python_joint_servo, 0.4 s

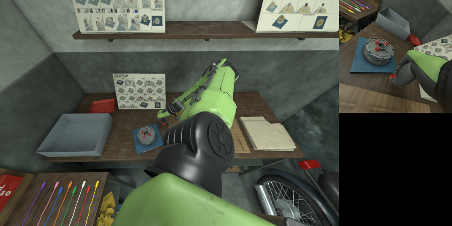R joints -56 83 97 3 72, 303 -458 97, -2 3 -100, 97 24 -1, 5, tips 16 31 125, 16 59 126, 7 44 66, -10 42 59. Torso joints 885. Base. Head -66 52. Camera 81 -69 783, 25 -56 -79, -91 -41 0
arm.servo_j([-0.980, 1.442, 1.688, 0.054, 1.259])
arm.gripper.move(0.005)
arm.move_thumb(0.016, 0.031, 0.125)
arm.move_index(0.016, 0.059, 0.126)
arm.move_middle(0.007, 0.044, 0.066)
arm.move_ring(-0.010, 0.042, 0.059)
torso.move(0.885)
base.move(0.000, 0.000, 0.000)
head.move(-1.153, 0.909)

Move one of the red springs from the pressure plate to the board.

arm.servo_j([-1.044, 1.342, 1.395, 0.447, 1.062])
arm.gripper.move(0.000)
arm.move_thumb(0.017, 0.038, 0.123)
arm.move_index(0.017, 0.053, 0.124)
